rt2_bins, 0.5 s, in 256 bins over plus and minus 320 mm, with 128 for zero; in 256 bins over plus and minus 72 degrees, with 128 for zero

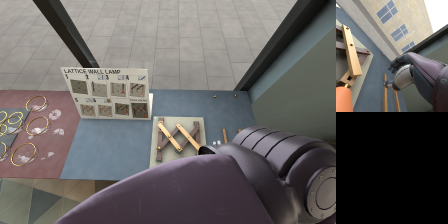R 149 -285 99, 27 -40 -88, 77 -46 45, 27, tips 13 19 104, 20 59 105, 5 59 105, -8 34 55, -18 33 50. Base. Head -22 63. Camera 107 -26 750, 42 -17 -89, -38 -92 0

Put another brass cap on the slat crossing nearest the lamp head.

0 102 92 128 142 143 100 168 128 128 128 128 128 128 128 128 128 128 128 128 128 128 128 128 128 128 128 128
